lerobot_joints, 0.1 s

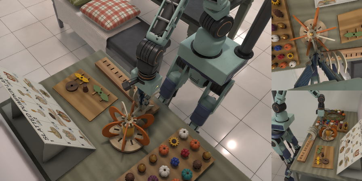R joints 14 22 20 113 -10 46 6, 466 21 153, 0 0 -100, 9 -100 0, 4. Torso joints 406. Base. Camera 888 368 939, -45 -42 -79, -73 68 6
{"j1.pos": 14.3, "j2.pos": 22.2, "j3.pos": 20.0, "j4.pos": 113.4, "j5.pos": -10.2, "j6.pos": 45.8, "j7.pos": 6.4, "grip.pos": 3, "t1.pos": 406.1, "forward.pos": 0.0, "left.pos": 0.0, "turn_left.pos": 0.0}

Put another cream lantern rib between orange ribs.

{"j1.pos": 14.2, "j2.pos": 22.5, "j3.pos": 19.9, "j4.pos": 113.4, "j5.pos": -10.3, "j6.pos": 45.6, "j7.pos": 6.5, "grip.pos": 0, "t1.pos": 406.0, "forward.pos": 0.0, "left.pos": 0.0, "turn_left.pos": 0.0}
